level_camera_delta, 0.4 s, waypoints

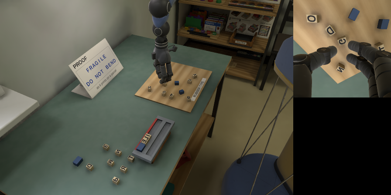R 48 730 978, 2 100 -3, 42 -3 -91, 21, tips 0 -22 177, 15 21 178, -15 21 178. Camera 797, -3 66 75, 100 4 0

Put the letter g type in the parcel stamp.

R506529502500499500504t500498500i500502500m500502500
